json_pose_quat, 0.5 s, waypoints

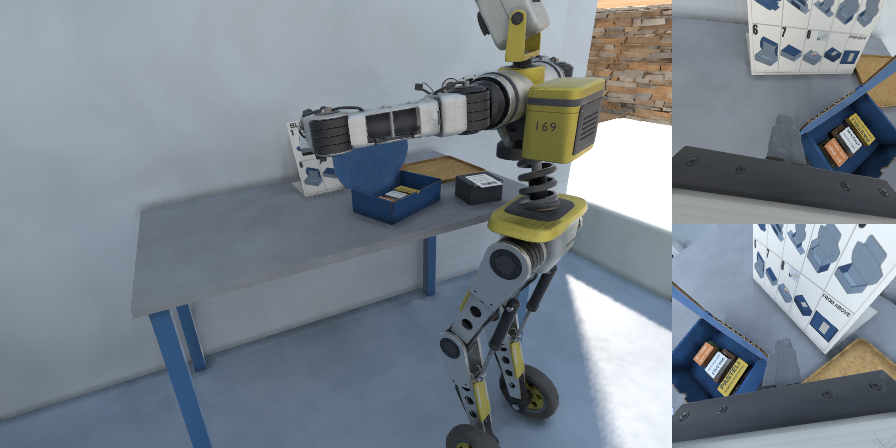R 554 -217 214, 52 52 -67, 66 -75 -7, 0. L 554 214 214, 51 -53 -67, -67 -74 8, 0. Base. Camera -431 1036 575, 69 -59 -42, -68 -73 -8
{"right": {"position": [0.554, -0.217, 0.214], "rotation": [0.172, -0.860, -0.313, -0.365], "gripper": 0.000}, "left": {"position": [0.554, 0.214, 0.214], "rotation": [0.177, 0.859, -0.314, 0.363], "gripper": 0.000}, "base": [0.000, 0.000, 0.000]}

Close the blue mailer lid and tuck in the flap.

{"right": {"position": [0.524, -0.188, 0.203], "rotation": [0.172, -0.860, -0.312, -0.367]}, "left": {"position": [0.524, 0.185, 0.202], "rotation": [0.176, 0.859, -0.314, 0.364]}}
